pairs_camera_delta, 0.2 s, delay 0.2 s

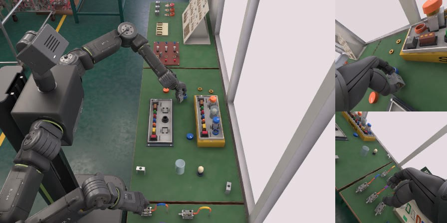R -108 317 930, -1 68 74, 97 -17 17, 28, tips 12 19 104, 20 59 106, 5 60 105, -8 34 55, -18 33 50. L 67 -83 1503, -1 68 73, -62 57 -54, 23, tips 12 -21 104, 20 -57 105, 5 -56 105, -8 -34 52, -17 -33 47. Base. Camera 1090, 1 -68 -74

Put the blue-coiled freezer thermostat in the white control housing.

R: position x=+0 y=+0 z=+0 grip=+1 thumb thumb_x=+0 thumb_y=+0 thumb_z=+0 index index_x=+0 index_y=+0 index_z=+0 middle middle_x=+0 middle_y=+0 middle_z=+0 ring ring_x=+0 ring_y=+0 ring_z=+0 little little_x=+0 little_y=+0 little_z=+0 | L: position x=+0 y=-13 z=-14 rotation rx=+0.0 ry=-0.1 rz=+0.0 grip=-15 thumb thumb_x=+2 thumb_y=-21 thumb_z=-7 index index_x=-1 index_y=+10 index_z=-3 middle middle_x=+0 middle_y=+10 middle_z=-4 ring ring_x=+0 ring_y=+0 ring_z=-3 little little_x=+0 little_y=+0 little_z=-3 | base forward=+0 left=+0 turn_left=+0.0
